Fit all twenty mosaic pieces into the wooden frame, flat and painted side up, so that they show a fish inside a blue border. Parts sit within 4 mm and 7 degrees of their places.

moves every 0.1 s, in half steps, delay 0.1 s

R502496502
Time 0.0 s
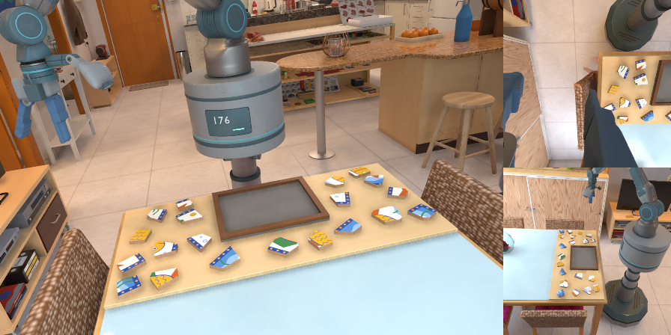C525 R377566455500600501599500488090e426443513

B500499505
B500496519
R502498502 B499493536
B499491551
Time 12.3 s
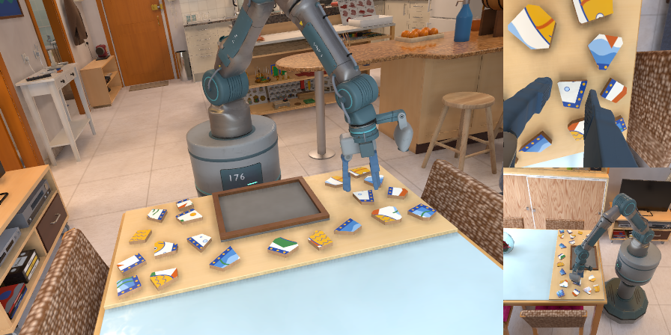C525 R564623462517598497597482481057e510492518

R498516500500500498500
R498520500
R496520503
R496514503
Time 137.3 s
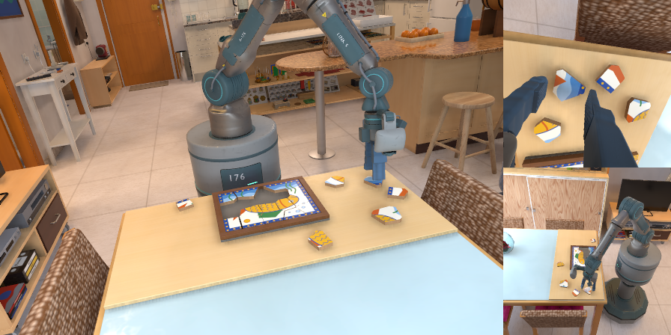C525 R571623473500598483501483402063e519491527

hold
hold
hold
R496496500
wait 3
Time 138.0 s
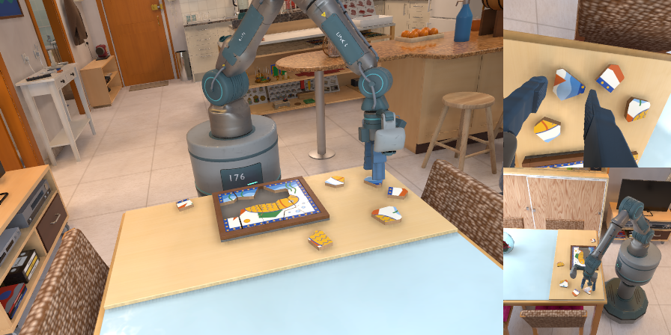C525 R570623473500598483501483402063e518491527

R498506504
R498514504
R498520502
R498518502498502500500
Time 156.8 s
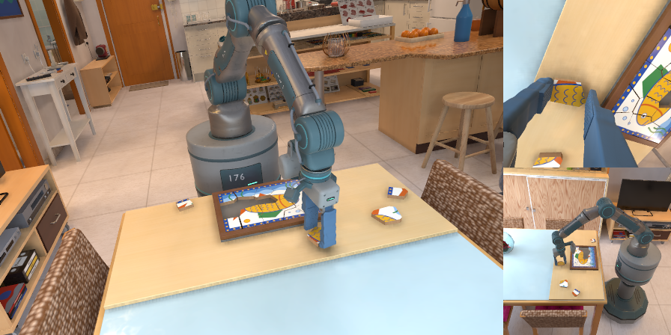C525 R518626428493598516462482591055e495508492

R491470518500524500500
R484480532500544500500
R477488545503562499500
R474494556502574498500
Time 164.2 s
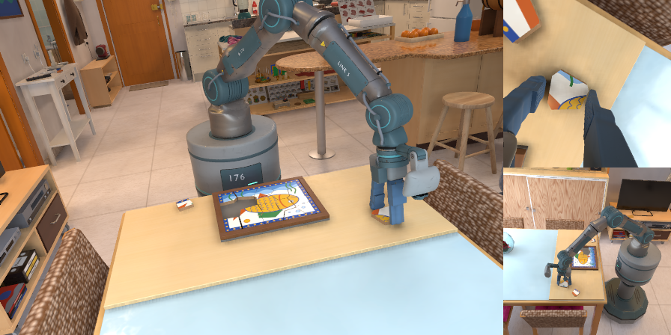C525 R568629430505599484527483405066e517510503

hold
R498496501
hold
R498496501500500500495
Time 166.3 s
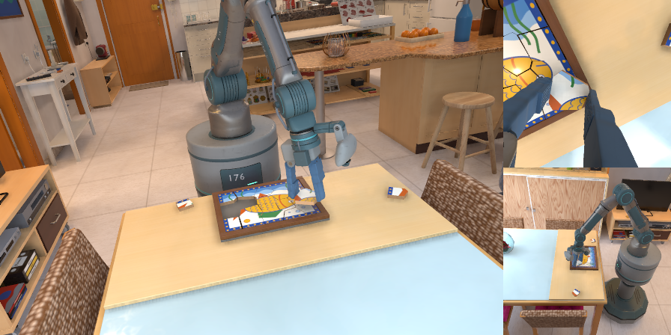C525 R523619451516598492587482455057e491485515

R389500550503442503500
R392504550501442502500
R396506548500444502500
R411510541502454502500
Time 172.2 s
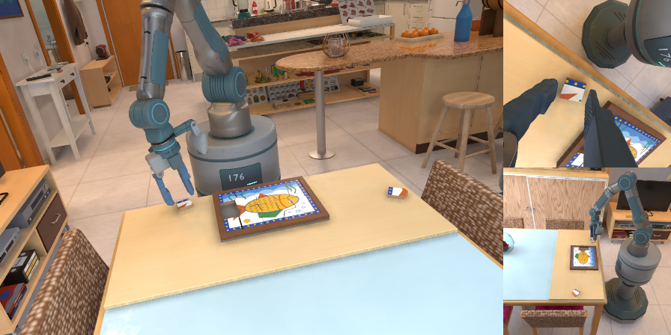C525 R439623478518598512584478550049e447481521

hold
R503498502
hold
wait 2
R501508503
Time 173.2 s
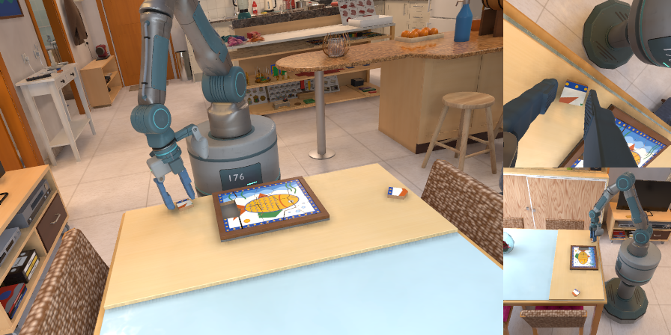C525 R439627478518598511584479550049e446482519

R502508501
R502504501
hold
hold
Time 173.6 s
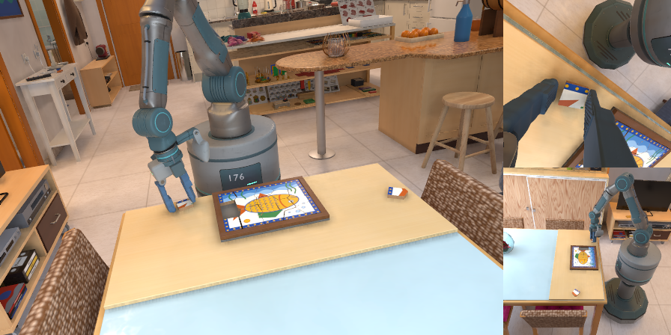C525 R439628478518598511584479550049e446483517

hold
R501498503500500500488
hold
hold
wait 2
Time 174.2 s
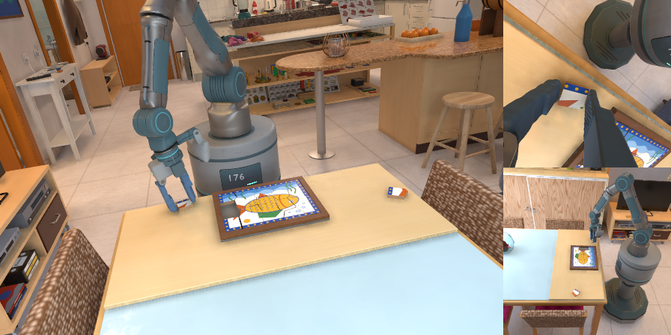C525 R439629478518598511584479550040e446483517

R502498501
R502498501500500500495
hold
hold
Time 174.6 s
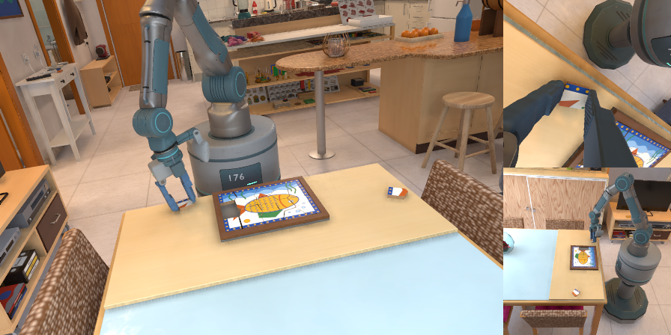C525 R439629478518598511584479550040e446483517

R501492503
R501484503
R502474501
R504466500500498500500
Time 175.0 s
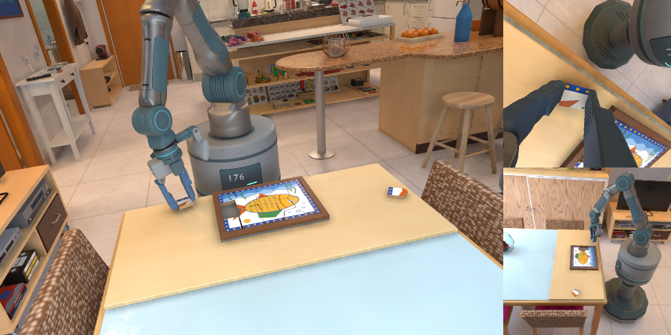C525 R439627478518598511584479550040e446483518

R510464499500488500500
R519470495500474500500
R534480488500454500500
R549490484500436500500
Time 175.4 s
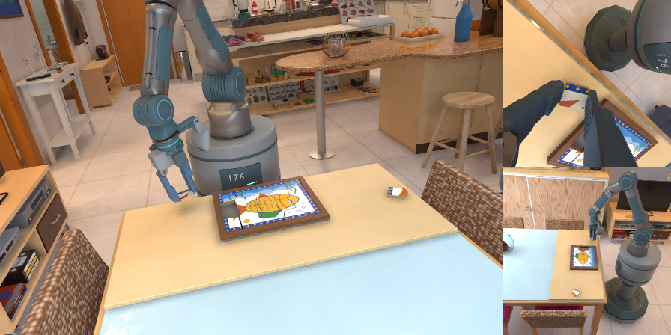C525 R442620477516598513576479562040e449480522

R559496480501422499500
R563500482502414499500
R562504479499414498500
R561506479499418498500
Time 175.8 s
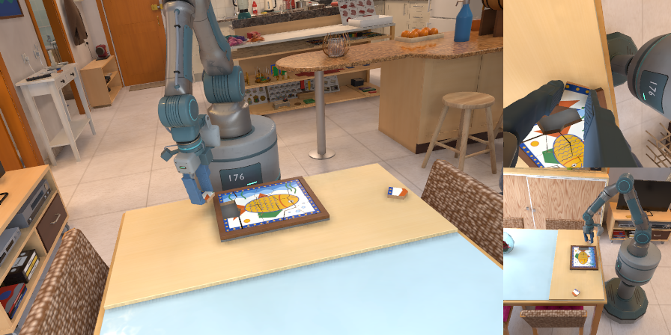C525 R454620472505598521527478594040e458481517

R552508483500430498500
R542510488498446500500
R525508494498466500500
R511504498500484500500
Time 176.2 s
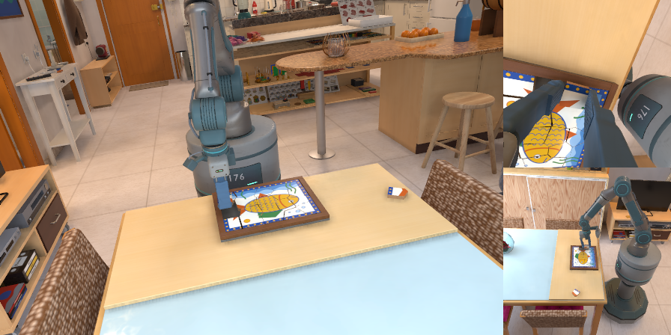C525 R465622469495598521480478595040e467483513

R502500499
hold
R501498502498500500500
hold
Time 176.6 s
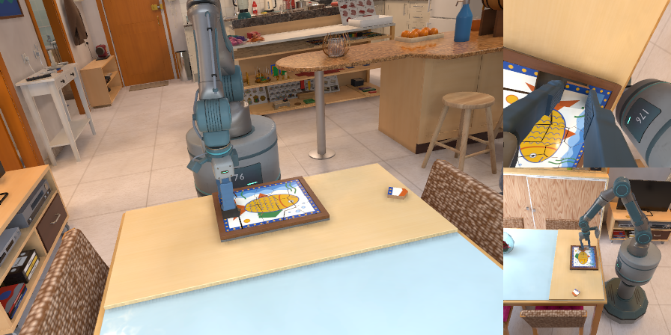C525 R465623468495598521476478595040e468484512

hold
hold
R500502500
R498506500
R498508501
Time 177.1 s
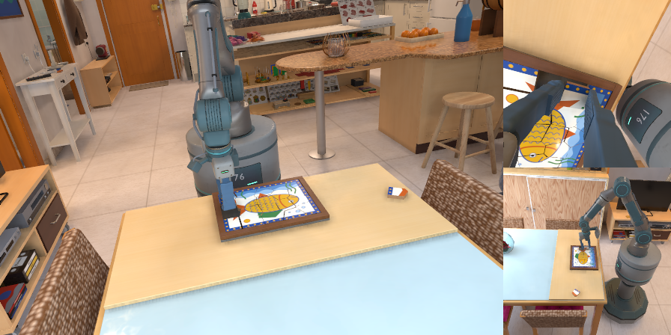C525 R465623468495598521476479595040e468484512

R500506502
R500506502
R499506504500500500510
hold
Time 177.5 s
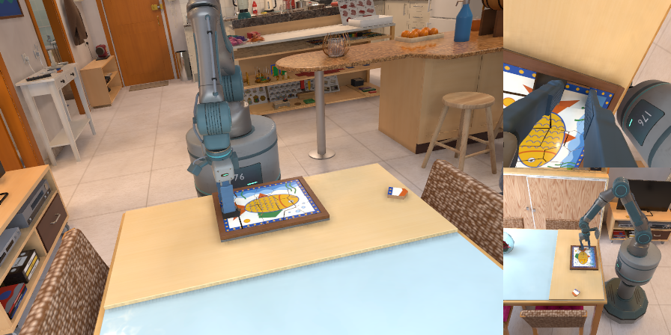C525 R465625468495598521476479595040e468485511

R501500502500500500505
hold
hold
R500498502
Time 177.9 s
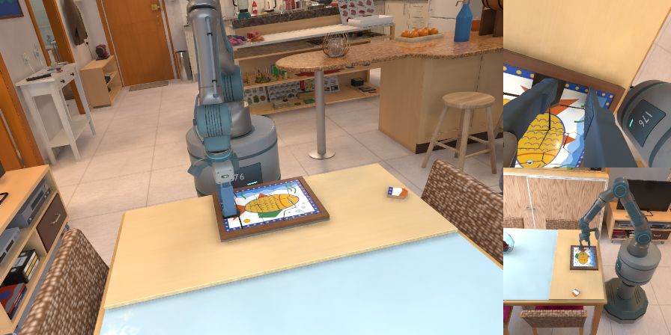C525 R465626468495598521476478595045e468485510

hold
hold
R500492502
R500486502
R501480502
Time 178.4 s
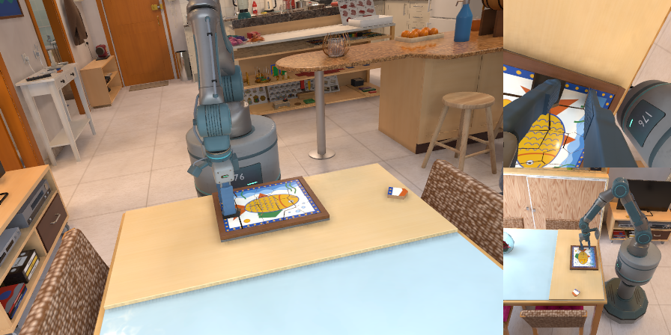C525 R465626468495598521476478595045e468485511

R506476501500500500504
R518474501500502500500
R535478501500506500500
R564486501500512500500
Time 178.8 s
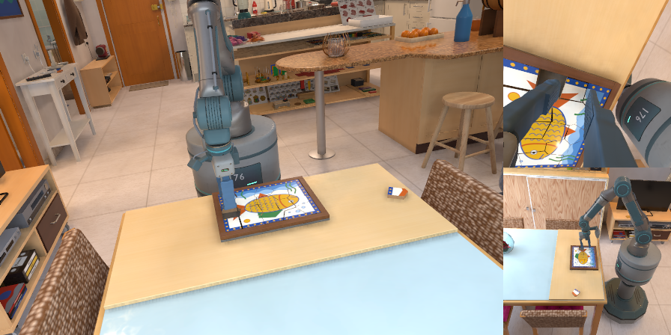C525 R467621468495598521476478595047e468483514

R588492502500516500500
R608496502500518500500
R619498502500520500500
R623498502500520498500
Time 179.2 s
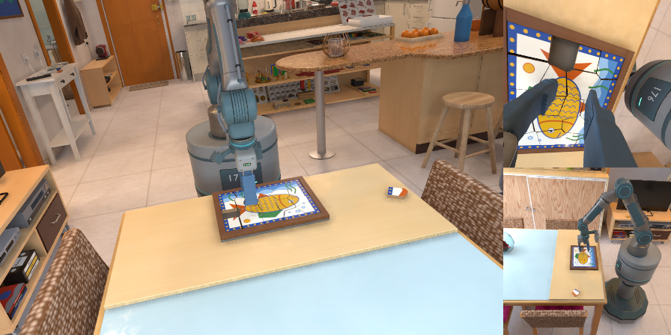C525 R484619468496598521487478597049e476483515

R622498502500520498500
R622498501498520498500
R624498502498522496500
R622498502500522496500
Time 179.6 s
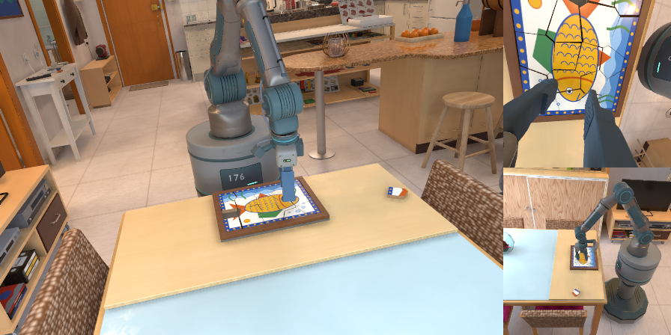C525 R511619468499598521502479598049e489485514

R622498501500520498500
R623500500500520498500
R623498501499522496500
R622498501501522496500
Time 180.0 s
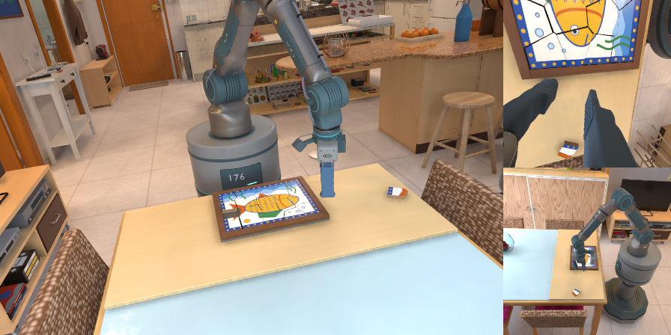C525 R538620468502598521517479596049e501490514

R621500500500522498500
R618504500499520498500
R613506501499518498500
R596508501499516496500
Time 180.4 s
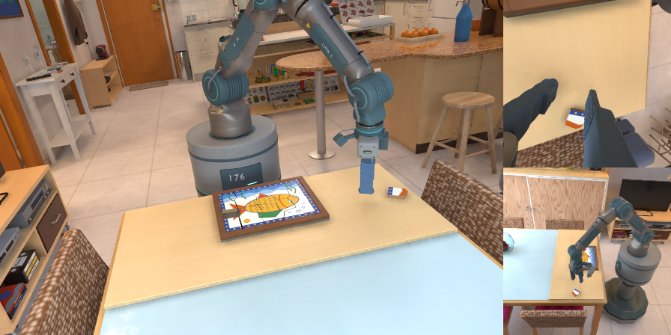C525 R565620468505598520532480592049e514497513

R574508502500514496500
R543506499501510497500
R522504499499504498500
hold
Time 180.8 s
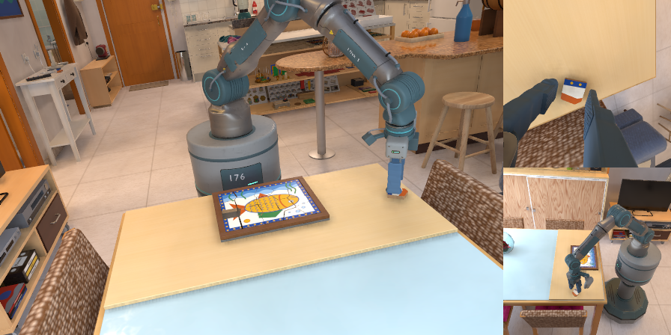C525 R581622468507598520541479589049e522504512

hold
hold
hold
hold
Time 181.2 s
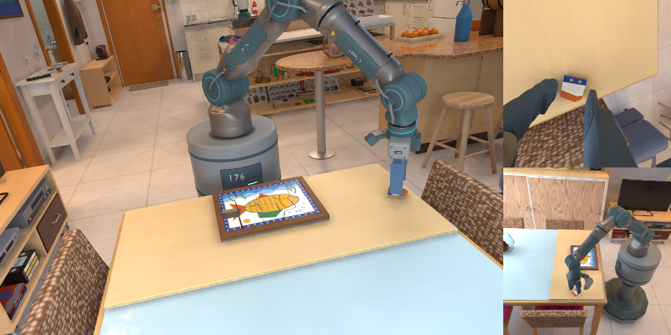C525 R582623468508598519542479589049e522505512

hold
hold
R496496500
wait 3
R498508501
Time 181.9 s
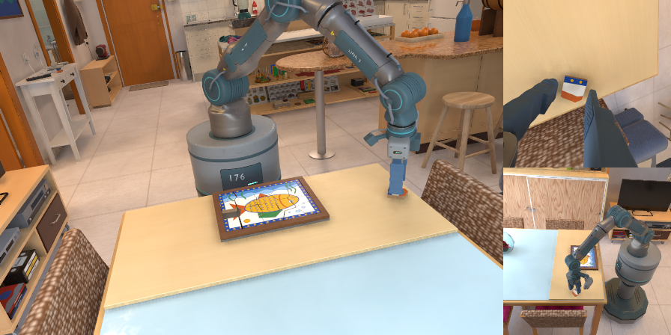C525 R582623468508598519542479589049e522505512

R498516501500502500500
R498520501
R499518503
R499514503499500498500
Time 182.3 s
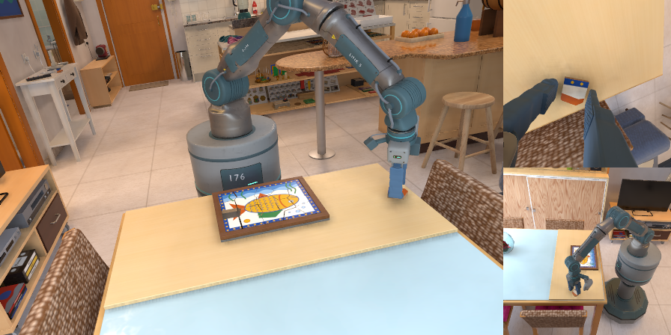C525 R582626467508598519542479588049e523506511

R498508501
R496502502
R496500502
hold
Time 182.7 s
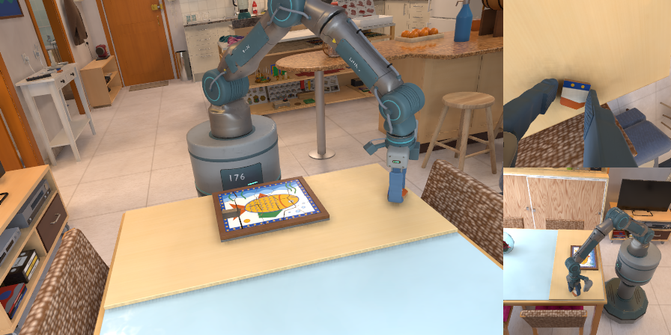C525 R582629467509598519542479588049e523507511

R499498503500500500488
R499498503
hold
R498498501
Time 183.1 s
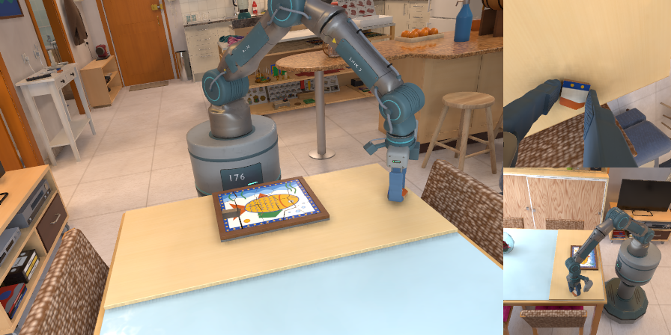C525 R582629468509598519542479588040e524507511

hold
R498498501500500500495
hold
hold
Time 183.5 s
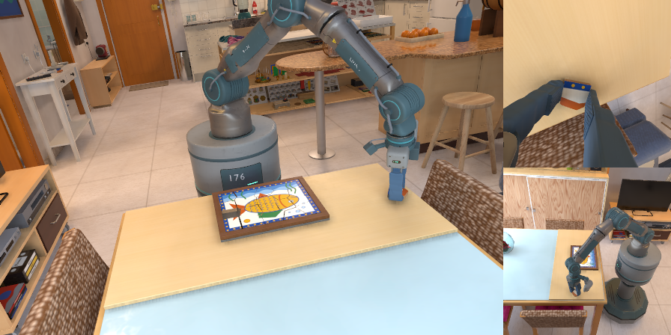C525 R582629468509598519542479588040e524507511

R498492501
R498484501
R496472502
R494464501
R480464501500498500500
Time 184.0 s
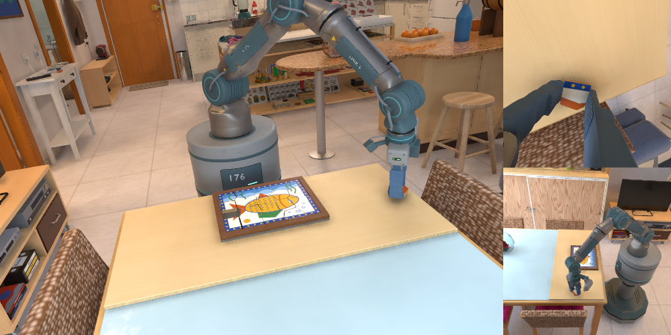C525 R582626468509598519542479588040e523506512

R460470499500494500500
R429480496498488501500
R402488492498484501500
R379494490496482502500
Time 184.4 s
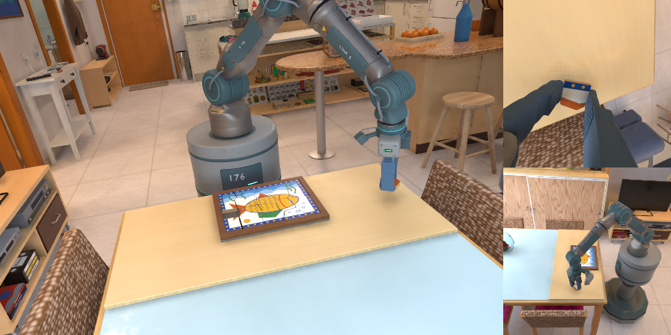C525 R574620467508598519538480590040e517500513

R368496491497482503500
R366496491497480503500
R365498489495478504500
R365498490495480503500
